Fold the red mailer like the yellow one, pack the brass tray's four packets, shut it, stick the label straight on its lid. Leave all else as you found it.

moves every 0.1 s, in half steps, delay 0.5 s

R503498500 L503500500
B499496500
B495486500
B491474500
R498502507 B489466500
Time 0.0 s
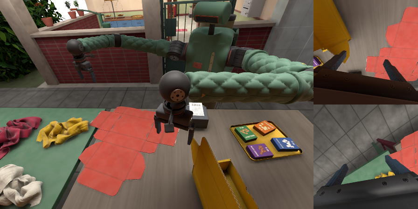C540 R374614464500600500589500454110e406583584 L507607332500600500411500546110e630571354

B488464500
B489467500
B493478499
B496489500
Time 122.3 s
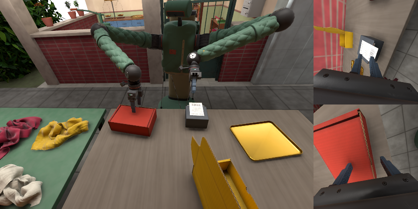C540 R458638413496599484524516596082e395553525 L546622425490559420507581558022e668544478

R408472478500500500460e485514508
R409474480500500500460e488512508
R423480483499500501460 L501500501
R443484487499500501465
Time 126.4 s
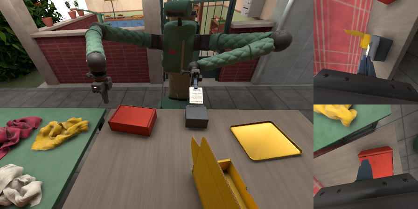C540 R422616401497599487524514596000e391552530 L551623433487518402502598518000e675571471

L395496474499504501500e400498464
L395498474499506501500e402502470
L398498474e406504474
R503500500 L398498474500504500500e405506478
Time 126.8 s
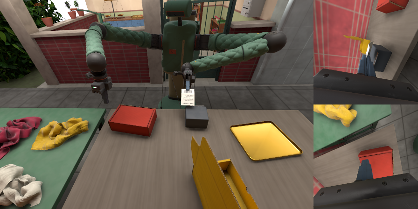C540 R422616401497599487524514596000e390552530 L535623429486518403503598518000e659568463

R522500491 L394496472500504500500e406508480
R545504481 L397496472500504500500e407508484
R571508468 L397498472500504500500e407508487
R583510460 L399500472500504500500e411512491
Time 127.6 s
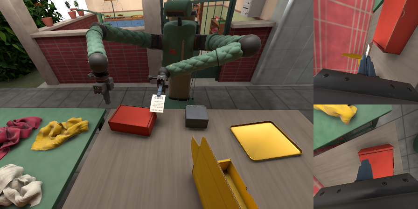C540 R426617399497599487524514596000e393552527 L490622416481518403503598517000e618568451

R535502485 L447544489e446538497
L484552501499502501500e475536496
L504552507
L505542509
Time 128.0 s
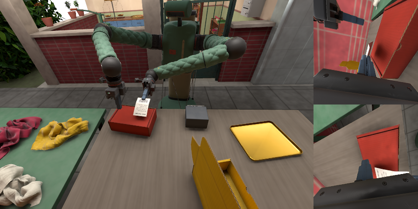C540 R444619390497599487524514596000e405552516 L469622410478518404504598517000e598570450

L504524507
L503510503
hold
hold
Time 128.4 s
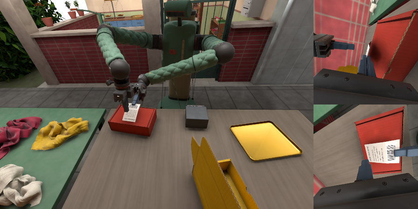C540 R451620386497599487524514596000e410552511 L456630407476518404504598517000e587576450

hold
hold
hold
L503498500
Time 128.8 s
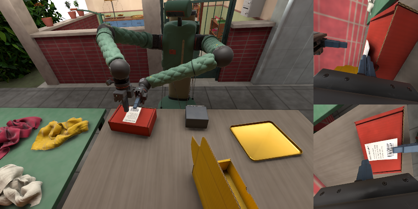C540 R451619386497599487524514596000e410552511 L457635408476517404504598517000e587579449

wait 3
R501520501
R501542501
R501564501 L501500501
R503568500e502534485
R503562500e505528485
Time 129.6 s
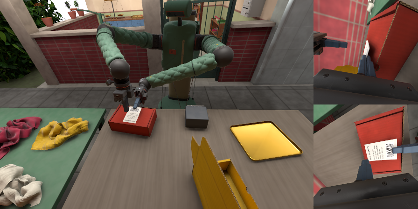C540 R451619386497599487524514596000e410552511 L457635408476517404504598517000e587579449

R501546501
R501532501
R501524501 L501500501500500500516
R501514501 L501494501
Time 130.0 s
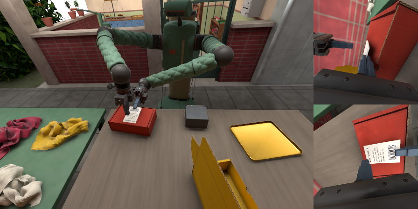C540 R451627386497599487524514596000e409556510 L457635408476517405504598517000e587579449

L501490504
L506490516
L509494524
L509500527
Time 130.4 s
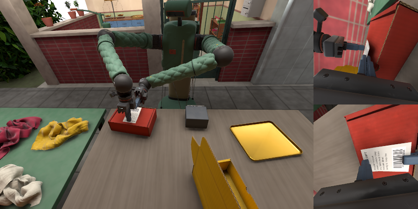C540 R451638386497599487524514596000e409560509 L457635408476517404504598517000e587579449

L506506524e497502500
L505514514e497504500
R501508504 L503516506
R506508516 L501512501
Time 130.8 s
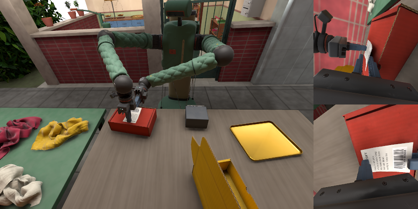C540 R451639385497599486524514596000e409561509 L458634410476518405504598517016e587578449

R508510530e490496509
R511510542e485492513
R512512543
R513512545
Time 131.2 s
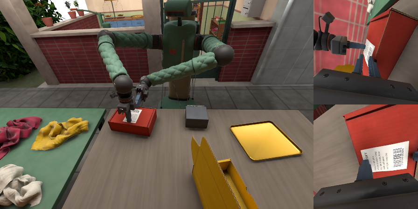C540 R451639386497599486524514596000e409561509 L459635414476517405504598517015e587579449

R513512545
R512512546
R512512546e488494514
R512512546
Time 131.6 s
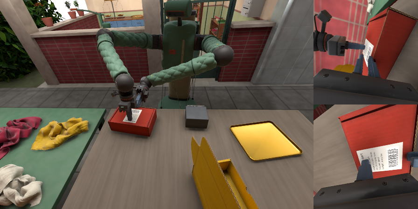C540 R452639389496599486524515596000e406559511 L459635414476517404504599516014e587579449

R513512545
R512512543
R512512543
R508510530
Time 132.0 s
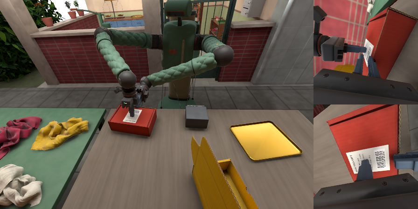C540 R454639397496599485524515596000e402557516 L459635414476517404504599516014e587579449

R505506517 L503504503
R504486507e507494496 L508494517
R497462503503500500540e507484502 L517480533504500499540
R473436497504500499540e500484508 L541466539511500498540
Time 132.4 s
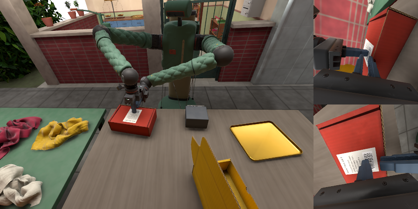C540 R456639405496599485524515596000e399555520 L459635414476517404504599516014e587579449

R446432497507500499540e491494511 L564456531520500495540
R425440495507500499540e487498515 L578456524524500494540
R414452494509500498536e485504513 L583456520526500493520
R408458494509500498500e487508509 L586458517527500491500
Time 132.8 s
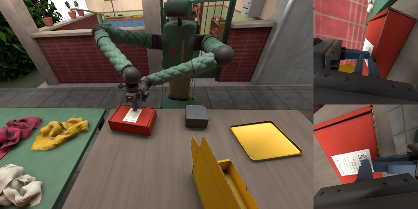C540 R457639408497599486524514596000e397554522 L459635415476517404504599516015e587579450

R408460494509500498500e490506507 L581460515527500494500
R410458496507502499500 L569468513523500495500
R412458496508502500500 L550476511517500495500
R427468496507500499500 L528486507
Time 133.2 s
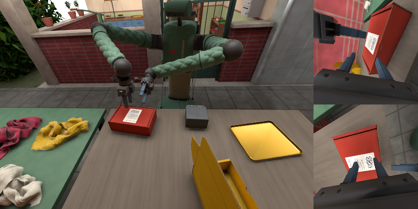C540 R445624407498599490524510596062e394550527 L472626422477531408507595530070e605569450

R446476497504500499500e505504490
R469486498503500500500
hold
hold
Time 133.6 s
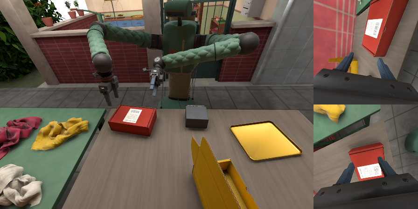C540 R428617406500600496525504597070e392551529 L486619425478546414511589545070e619565453

hold
hold
hold
hold
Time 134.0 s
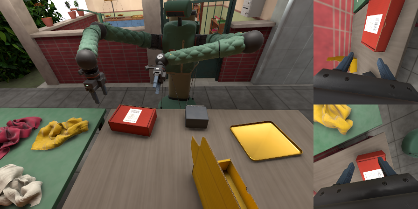C540 R415611405501600500525500597070e392551529 L489617425479550416513587548070e622563453

hold
hold
hold
hold
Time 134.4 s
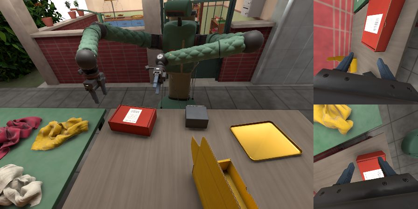C540 R415611405500600500525500597070e392551529 L489617425479550416512587548070e622563453

hold
hold
hold
hold
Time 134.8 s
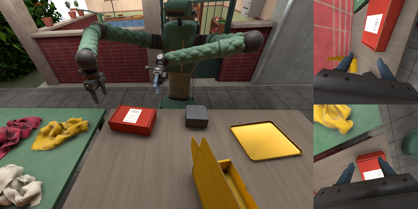C540 R415611405500600500525500597070e392551529 L489617425479550416512587548070e622563453

done
